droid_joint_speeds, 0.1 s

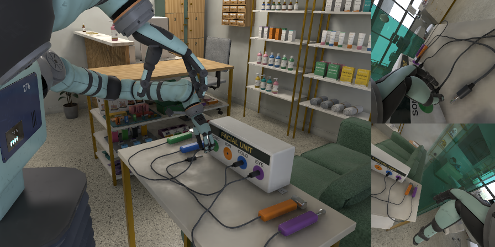R joints 115 64 -66 125 -129 114 -131, 392 -99 369, 0 0 -100, 100 0 0, 81, tips 13 -10 103, 18 89 104, 3 90 105. L joints 34 61 -27 93 105 -71 -24, 514 302 54, 12 6 -99, -46 89 0, 21, tips 13 -21 105, 18 -55 106, 3 -55 105. Torso joints 283. Camera 377 -576 503, 8 92 -38, 100 -8 0

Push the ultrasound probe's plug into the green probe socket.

[0.00, 0.00, 0.00, 0.01, 0.00, 0.00, 0.00, 0.00, 0.000, 0.000, 0.000, 0.000, 0.000, 0.000, 0.000, 0.000, 0.000, 0.00, 0.01, 0.00, 0.01, 0.00, 0.00, 0.00, 0.72, 0.000, 0.000, 0.000, 0.000, 0.000, 0.000, 0.000, 0.000, 0.000, 0.000]
